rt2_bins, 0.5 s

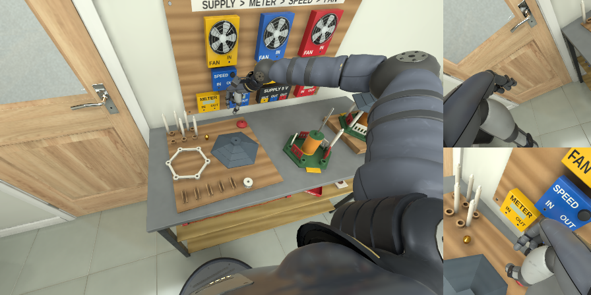R 639 -313 173, -1 14 -99, 98 18 2, 14, tips 15 27 124, 15 68 126, 7 43 74, -10 40 66, -21 39 60. L 421 340 312, 0 0 -100, -100 0 0, 96, tips 15 12 123, 21 -106 124, 4 -106 125, -13 -107 122, -28 -104 102. Base. Camera 121 -32 599, 59 -27 -76, -41 -91 0

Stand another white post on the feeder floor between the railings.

0 162 218 124 128 129 135 218 128 128 128 128 128 128 128 128 128 128 128 128 128 128 128 128 128 128 128 128 128 0 128 128 128 128 128 128 128 128 128 128 128 128 128 128 128 128 128 128
